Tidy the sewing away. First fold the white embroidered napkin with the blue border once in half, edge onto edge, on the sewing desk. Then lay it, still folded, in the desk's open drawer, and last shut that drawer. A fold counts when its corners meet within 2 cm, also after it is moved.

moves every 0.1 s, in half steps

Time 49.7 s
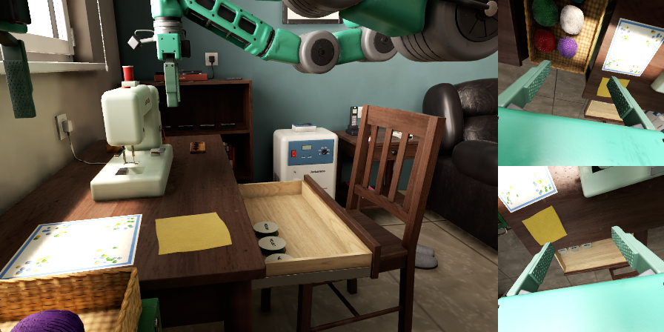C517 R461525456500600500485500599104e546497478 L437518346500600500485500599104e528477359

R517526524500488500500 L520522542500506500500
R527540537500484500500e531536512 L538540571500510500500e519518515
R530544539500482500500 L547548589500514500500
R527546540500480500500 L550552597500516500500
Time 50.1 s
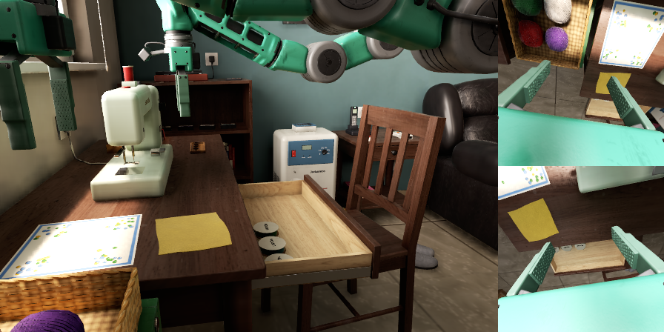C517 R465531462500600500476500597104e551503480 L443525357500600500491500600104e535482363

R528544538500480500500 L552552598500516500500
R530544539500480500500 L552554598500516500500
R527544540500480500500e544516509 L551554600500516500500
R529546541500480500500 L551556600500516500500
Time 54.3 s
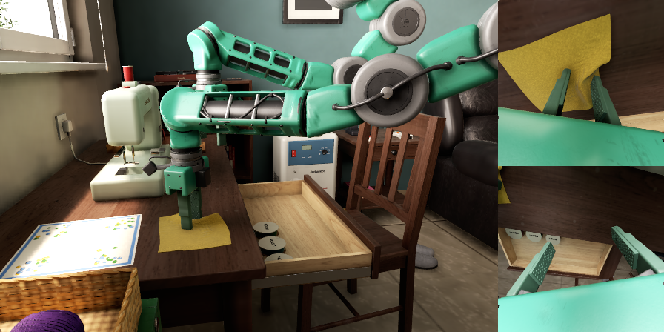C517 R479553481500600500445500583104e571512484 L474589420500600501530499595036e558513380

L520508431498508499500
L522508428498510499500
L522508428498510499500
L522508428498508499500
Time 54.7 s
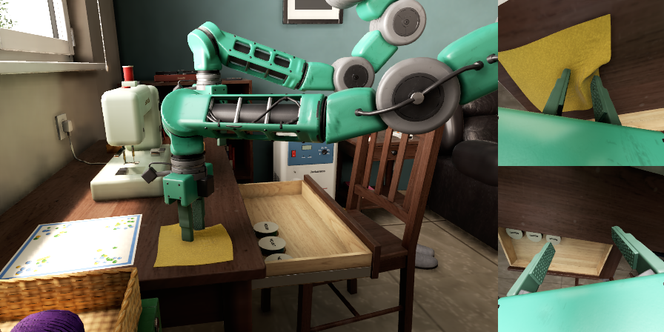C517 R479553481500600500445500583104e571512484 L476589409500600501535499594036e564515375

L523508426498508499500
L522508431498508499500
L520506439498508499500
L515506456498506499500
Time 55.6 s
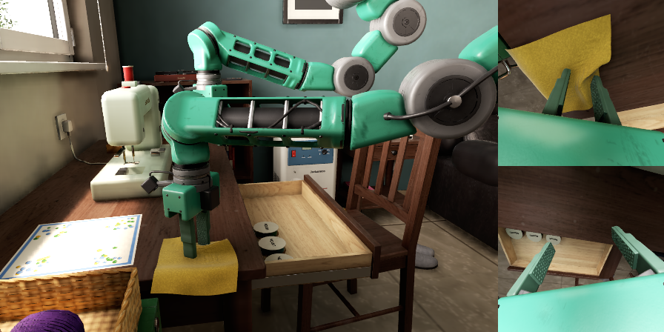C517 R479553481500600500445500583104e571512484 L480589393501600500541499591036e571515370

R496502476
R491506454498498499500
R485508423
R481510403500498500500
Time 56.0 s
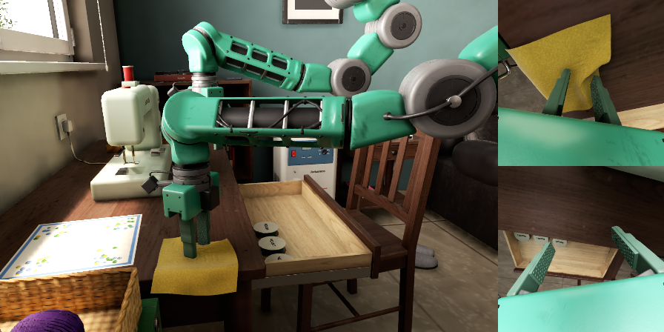C517 R477554471500600500444500583104e569513484 L480589393501600500541499591036e571515370

R479510388500498500500e461502491
R478512387
R473510386497498500500
R468512387497496500500
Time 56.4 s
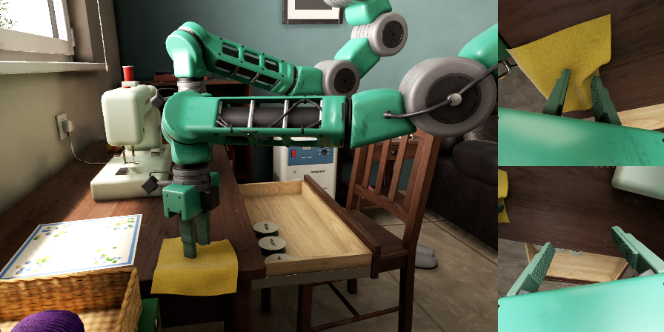C517 R473557452500600500443500582104e560514481 L480589393501600500541499591036e571515370

R449510397
R429508410500496500500
R413506423
R408504426499496502500
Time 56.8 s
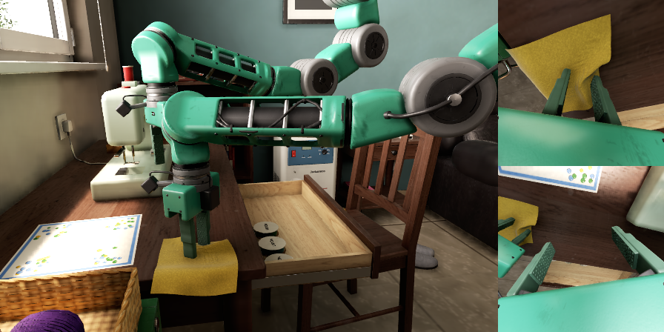C517 R459558432501600501441500581104e544513473 L480589393501600500541500591036e571515370

R406506429
R404504431499496502500
R406504432
R410504433499496502500
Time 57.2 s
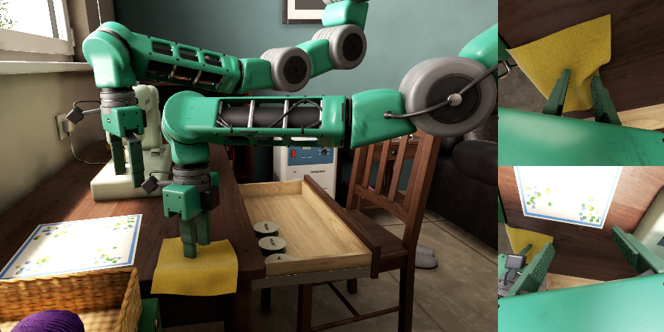C517 R443559420501600501439500580104e526507462 L480589393500600500541500591036e571515370

R426504445
R444502461
R471502479
hold
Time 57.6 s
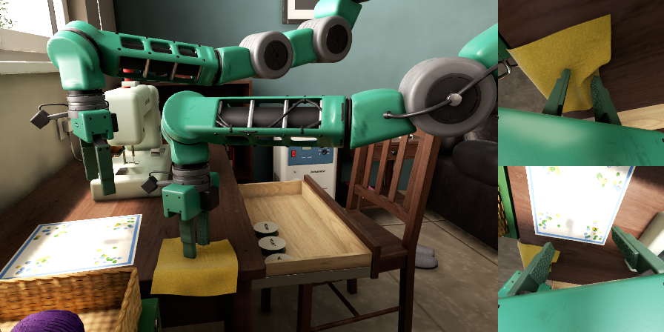C517 R431560411501600500439500579104e515499455 L480589393501600500541499591036e571515370

hold
R499500502
hold
hold
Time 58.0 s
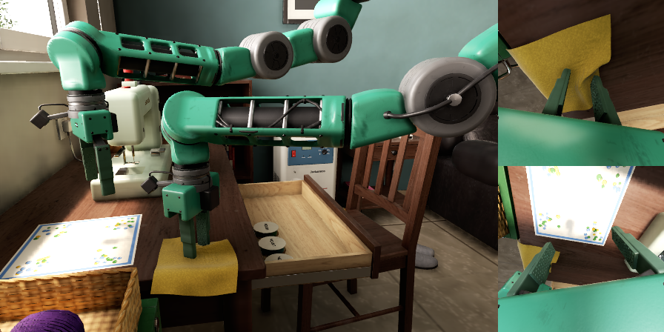C517 R431560411500600500439500579104e515499455 L480589393501600500541499591036e571515370

R497524500500500500486
R496550499500500500462
R493584499e490506497
R490596497499500502460e485500493
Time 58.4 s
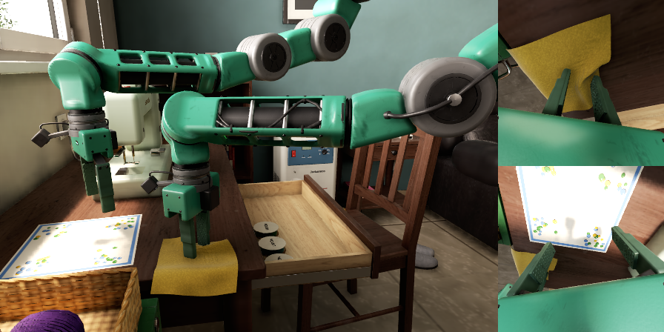C517 R430571411501600500439500579104e513500455 L480589393501600500541500591036e571515370

R490596497e482500493 Le500500500
R490582497499500502460
R493560499499500502460
R496538499499500502460
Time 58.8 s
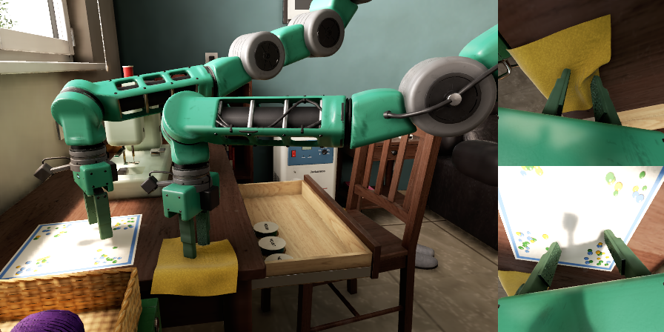C517 R428585410500600500439500579073e510499453 L480589393501600500541499591036e571515370

R500528500
R500522500
R500514500
hold
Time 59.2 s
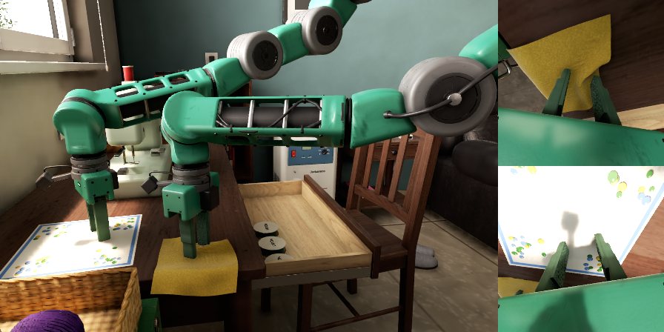C517 R428589410500600499439500579046e509499453 L480589393501600500541499591036e571515370

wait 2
R503504500
R503506500
R504506508 L503506497500496500500
R505508522500502500500 L503506493500488500500
R507508536 L506506489500482500500
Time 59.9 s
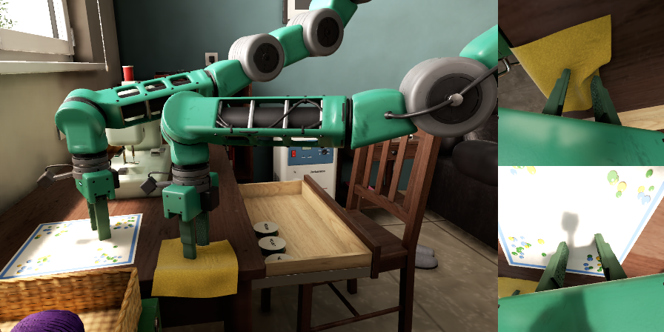C517 R428589412499600499439500579046e510500454 L480589392500600501537499593036e572515370

R507508542501504498500 L506506489498480499500
R509508543501504498500 L505506491498484499500
R509510543501504498500
R509510543500504500500
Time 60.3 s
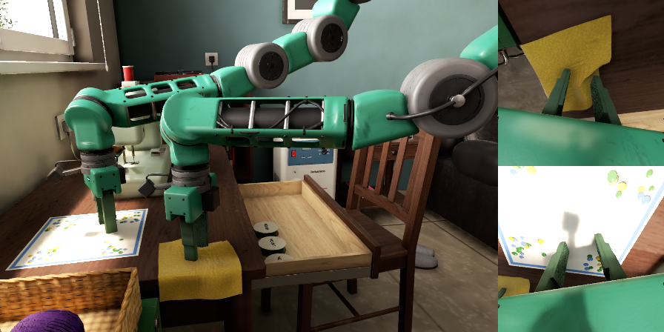C517 R429589420499600499441500581046e513505458 L481589391501600500529499596036e572515370

R511510544501504498500 L504508498
R512510543501504498500
R511510544501504498500
R513510541500504500500
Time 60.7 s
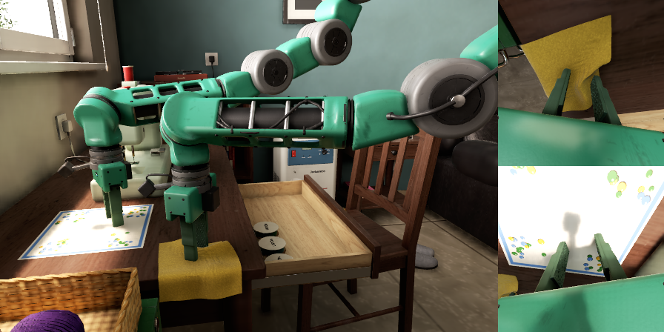C517 R429589428499600499443500582046e516508462 L480589391501600500529499596036e572515370

R519510541501504498500
R534510535501504498500 L504506498
R556510527
R576510517
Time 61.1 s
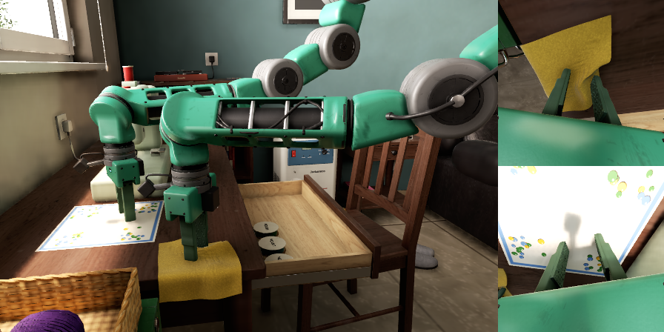C517 R436589433499600499445500584046e523513466 L480589391501600500529499596036e572515370

R586510515
R587510513
R587510513
R585510512 L504508498
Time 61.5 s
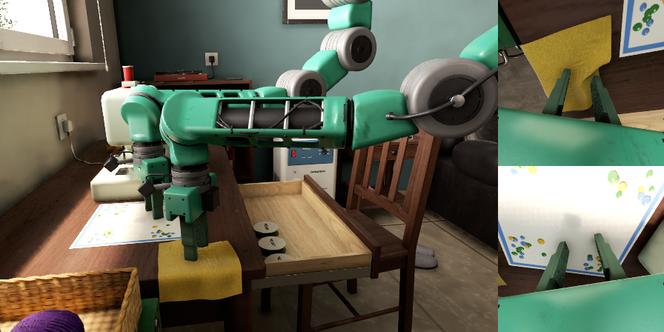C517 R451589435499600499445500584046e537520471 L480589391501600500529499596036e572515370

R587510513
R586510515
R587510513
R584510514 L504506498
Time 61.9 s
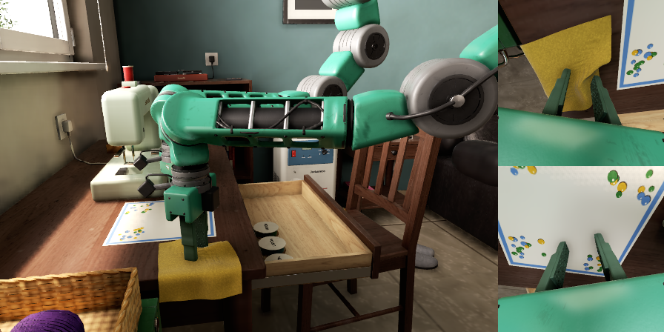C517 R466589438499600499445500583046e551523476 L480589391501600500529499596036e572515370

R587510513
R586510515
R587510513
R586510515
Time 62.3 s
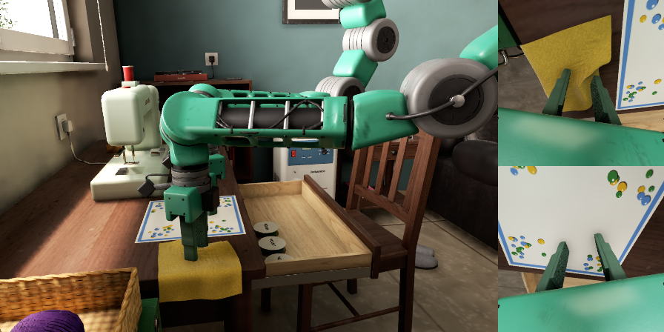C517 R479589440499600499445500583046e565525482 L480589391501600500529499596036e572515370

R587510513
R571510526 L506508499
R545510546
R520510568 L502508510
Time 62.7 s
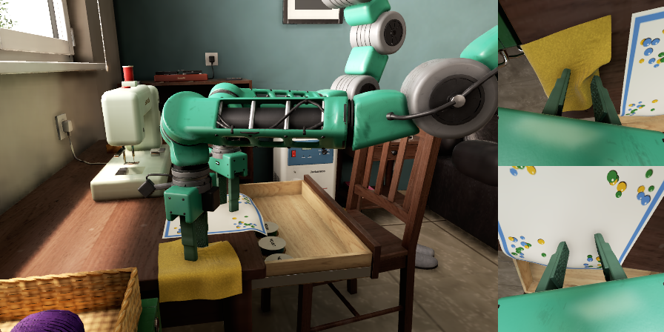C517 R491589444499600499445500583046e576524488 L480589391500600500529499596036e572515370

R503510579 L499508527
R495508583 L494508546
R492508586 L489508558
R492508583 L488506562
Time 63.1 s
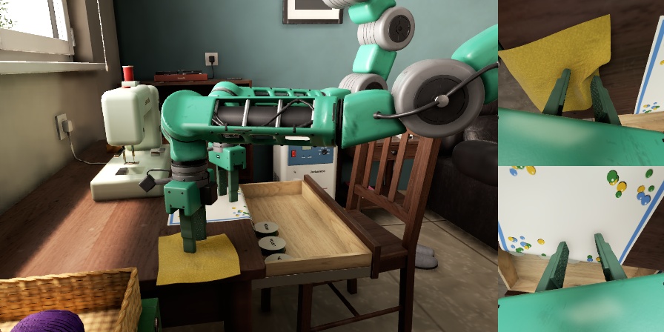C517 R490589461499600499445500583046e581523488 L478589399501600500529500596036e569515372

R493508582 L490506564
R493508582 L490506561
R492508583 L488506562
R493508576 L488506562
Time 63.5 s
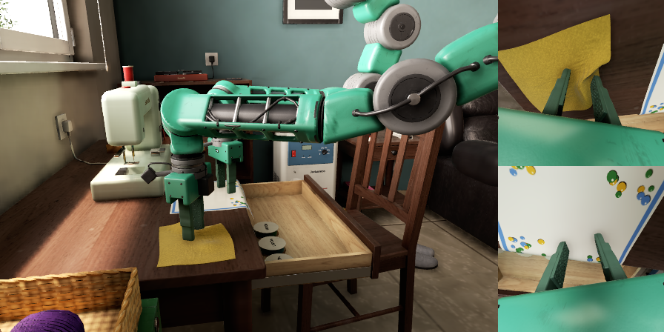C517 R488589476499600499445500583046e583523485 L476589411501600500529500596036e563515375

R494508565 L488506562
R496506546 L489506558
R500506526 L491506552
L496506537
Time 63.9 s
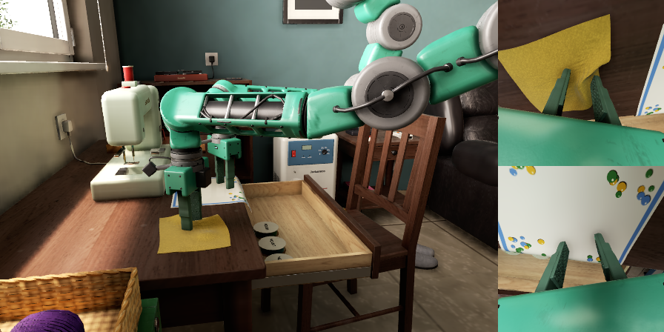C517 R487589483500600500445500583046e582523483 L474589420501600500529500596036e558514380

L499506520
hold
hold
R504490501 L504490501
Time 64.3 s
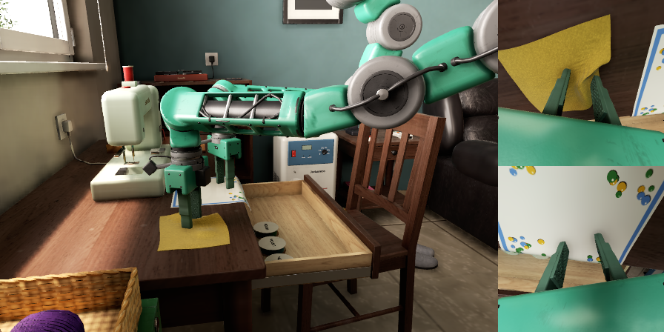C517 R487589483500600500445500583046e582523483 L473589423501600500529500596036e557514381

R504472501 L504472501
R500450500 L502448501
R497438500 L497436500e503478500
R497442500e497482500 L497440500e501478498
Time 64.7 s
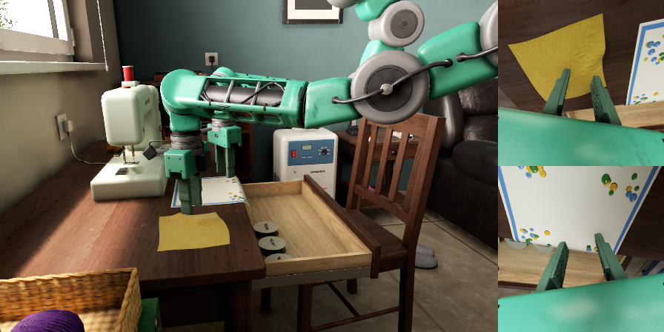C517 R487581483500600500445500583046e582521483 L474581423501600500529500596036e558512380

R500456500 L499454502500498500500
R500476500 L503478500
hold
hold
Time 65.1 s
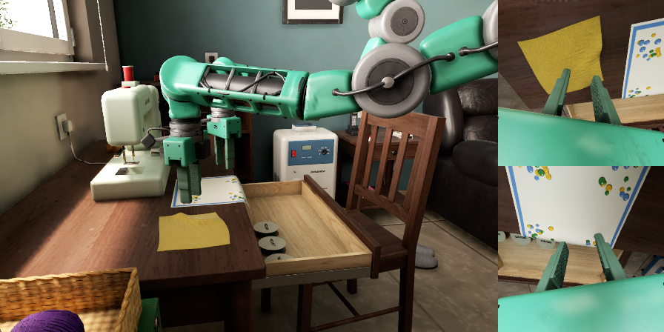C517 R487574483500600500445500583046e582519483 L474575423501600500528500596036e558510380

hold
B499499500
B496492500
B490480500
R502500507 B483466500
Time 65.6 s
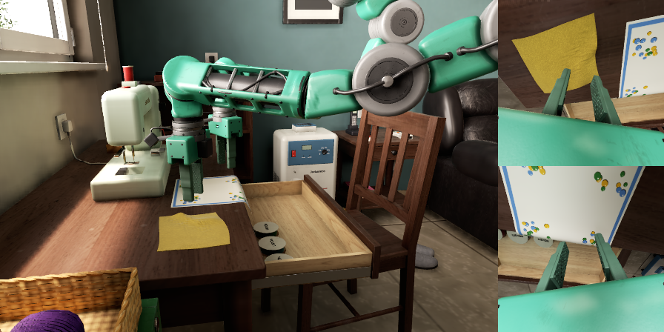C517 R489575488500600500445500583046e583519487 L475575427501600500528500596036e559510384

B477455500
B474449500
B473448500
B476452500
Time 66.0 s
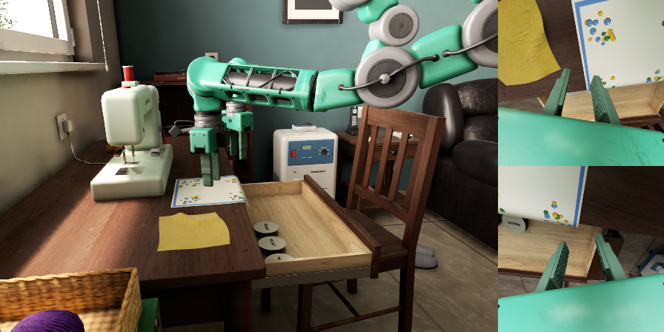C517 R497575512500600500445500583046e590519509 L483575451501600500528499596036e566510406

B481461500
B487473500
B494488500
L498500493
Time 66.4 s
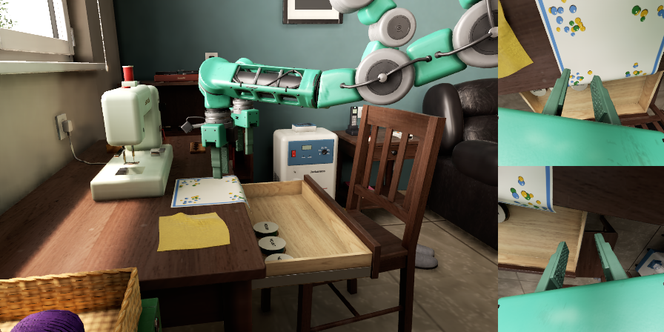C517 R500574522500600500445500583046e594519522 L486575462501600500528500596036e570510419

hold
hold
hold
hold
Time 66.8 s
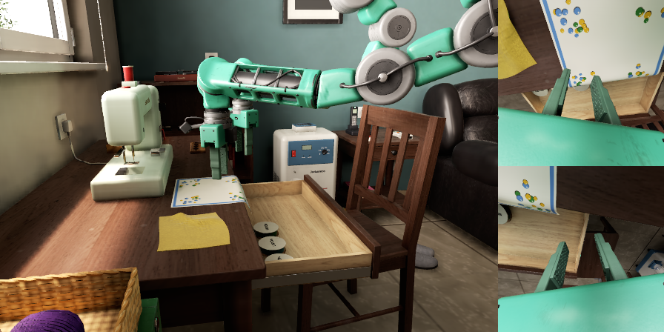C517 R500575521500600500445500583046e594519521 L486575461501600500528500596036e570510418

hold
R501500496502494504503 L504500498497506503503
R502502494505486509507 L511502499494514508508
R503504490506478515500 L520504498490522512500
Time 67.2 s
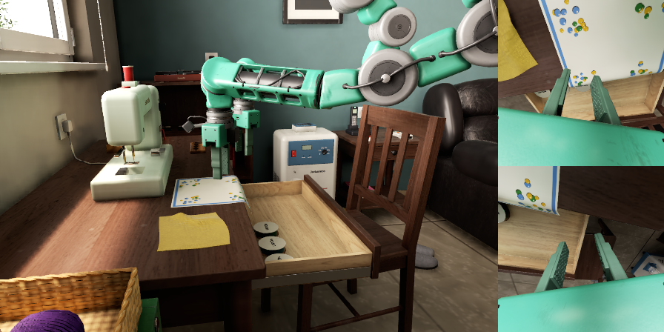C517 R499574520497600501442497581046e596519521 L486575460499600499532502595036e572510418

R504506485508472519511 L524506496485528516514
R503504484509470520500 L523504493483530517500
R503504484510468523506e552504516 L524504496485532519514e528504491
R503504484510468523500 L524504496485532519500
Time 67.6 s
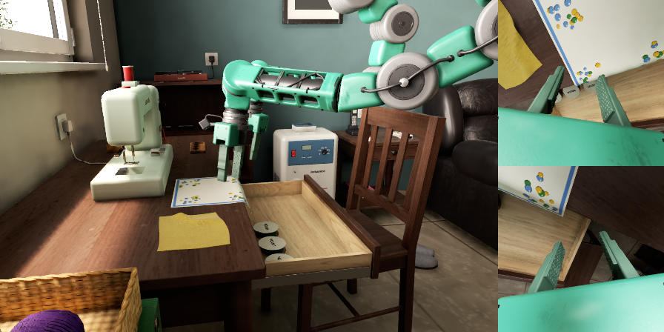C517 R500575518483598505428484568062e605519524 L491576460486599490549515586056e580512416

R504504483510468523505 L524504496485532519506
R504502483510468523500 L527502496485532519500
R504504483508468522505 L525502497483532517507
R502504481509468520500 L524502499483532517500
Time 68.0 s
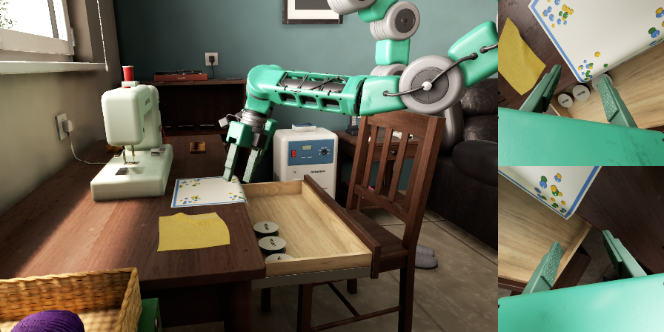C517 R501576514466594506418467547072e614517527 L497576459470594484565533569067e589513411

R502502481511468522505 L522502498484532520507
R503502480510468523500 L524502499485532519500
R505502481510468523505 L527504498485532519507
R503502480508468522500 L526502500483532517500
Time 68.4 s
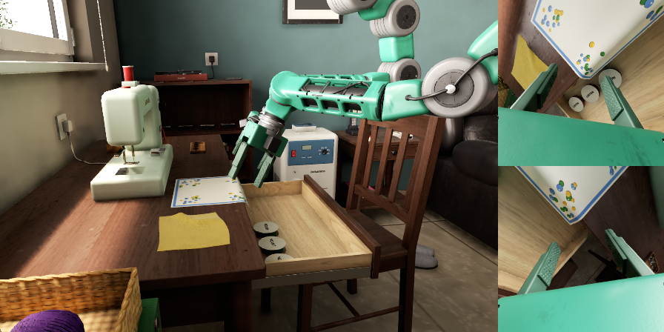C517 R502577510453588504416454529080e622514533 L501577459456588483572546552077e597515405

R502500478510468523505 L523502500483532517507
R505502478510468523500 L522500502485532519500
R506502479510468523505 L524502502485532519507
R506502479509470520500 L526502500485530519500
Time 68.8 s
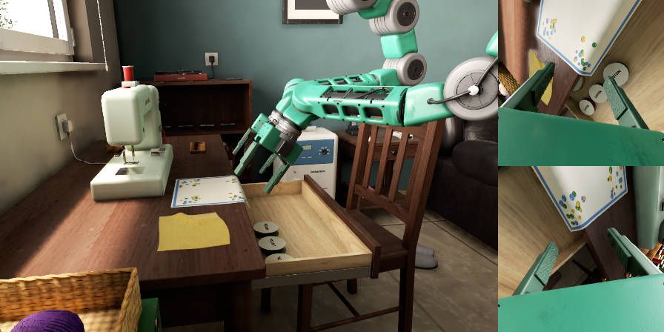C517 R502577506439579496421439505090e629510538 L506577459440579485574561528090e604515397

R505500478509470520500 L524502502486528517503
R504500483506476518500e512488510 L519502502489524514500e519506467
R504500488504482514500e512490504 L514500501491518511500e513510474
R501498493502490507500 L507500501495510506500
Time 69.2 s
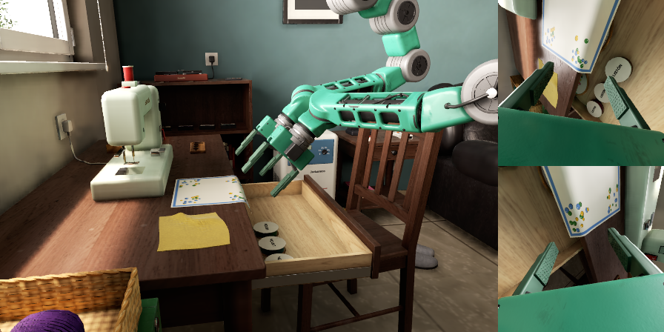C517 R503577503432573490428431491090e632507540 L509577459432573489572569513092e607515391

R500500497500496503503
R497500500500500500503
R499500502500500500503
R500500500500500500503
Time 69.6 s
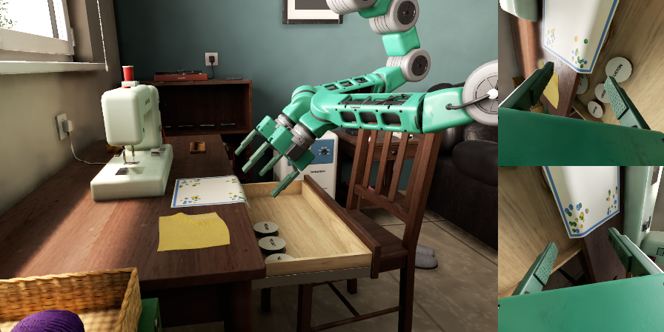C517 R503577503431572490429431489091e633507540 L510577459431572490571570511092e608516390

hold
R500500500e505524507
hold
Re505526504
hold
Re506522505
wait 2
R496510499499500507496e502510504 L496510499497500507497e500498500
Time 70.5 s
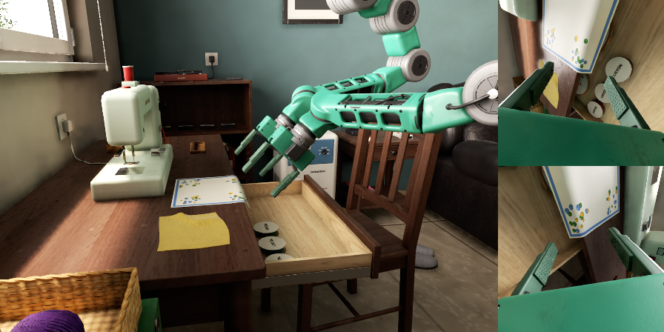C517 R503577503431572489429430490093e633507540 L510577459431572490571570511092e608516390

R490522500499500517490 L490522500497500516492
R486538499497500526500 L485536496496500525500
R483540499496500530487 L481538498496500530488
R480542497496500527500e495510503 L478542498495502529500e492538504
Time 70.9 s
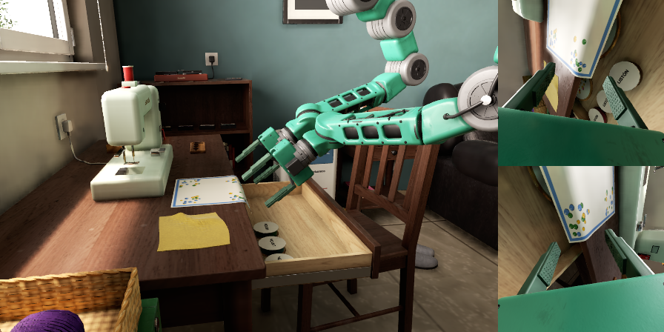C517 R500584503420559489442419491080e632510541 L507584458420559487558581509083e607518390

R477534494497498523500 L477534500497502523500
R472526493497500513500 L471524497497502513500
R467520494498500506500 L465520495
R462516493 L461516491499500502500
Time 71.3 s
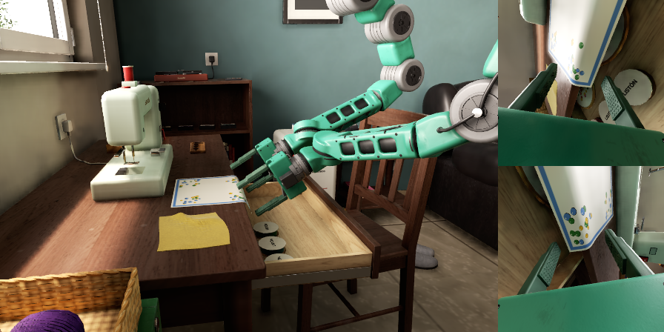C517 R494589501415552487449414492080e628514540 L501589458415552487551586507080e605523393

R461516494 L462516493
R463514496 L464514494
R467512496500500500500 L468512495
R481502498 L480502497
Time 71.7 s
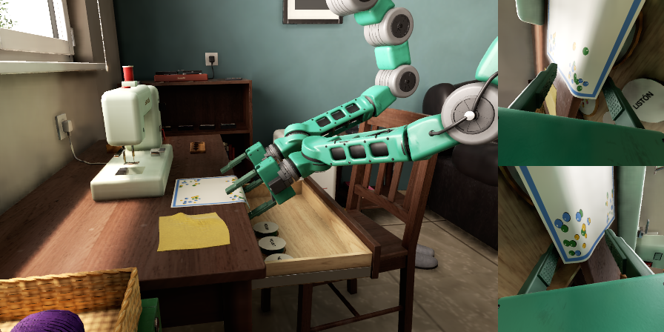C517 R488591500415552487449414492080e623518535 L495591457415552487551586507080e604524397

R497490497 L496490499
R510482500 L509482502
R514482501500500500496 L515484504500500500496
R515486504 L515486504
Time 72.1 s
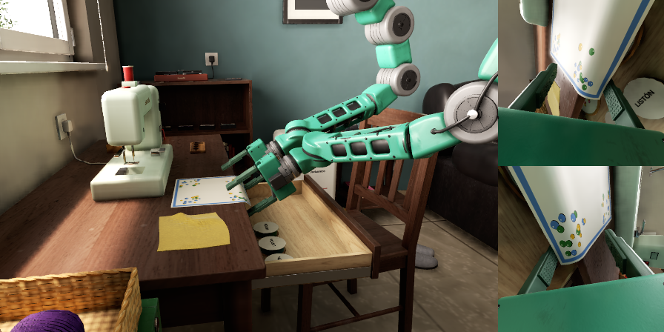C517 R488589500415552487449414492080e624517536 L495589457415552487551586507080e604524396

R515488504500500500485 L516488503500500500486
R517490504 L519488502
R519490502500500500472 L519490502500500500472
R519490502 L517490501
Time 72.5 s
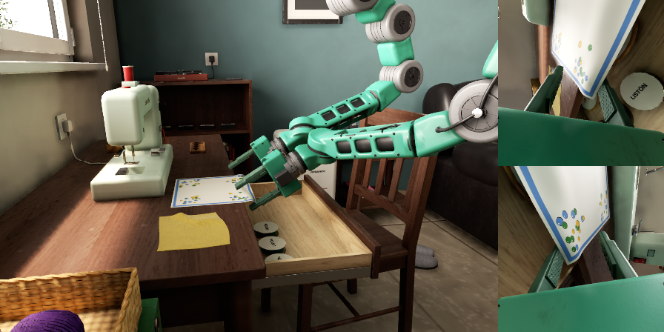C517 R492587501415552487449414492060e627515537 L498587457415552487551586507059e605523394

R516490503 L515488504
R509492502 L512492502
R504496501
hold
